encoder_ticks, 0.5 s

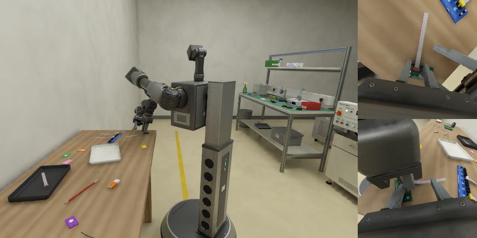R joints 85 -6 -125 47 -18 77 -160, 502 97 33, -67 57 -48, 43 82 39, 67. L joints 109 -6 -126 105 -67 9 85, 470 92 27, 11 29 -95, 94 -34 0, 31. Torso joints 701. Base. Camera -628 1075 513, 59 -76 -26, -79 -61 2
3014,1982,624,2583,1843,2921,227,67,3291,1982,611,3237,1287,2146,3014,31,701,0,0,2048

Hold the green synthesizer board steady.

3007,1981,620,2584,1848,2907,217,69,3305,1986,621,3244,1282,2157,3014,27,701,0,0,2048
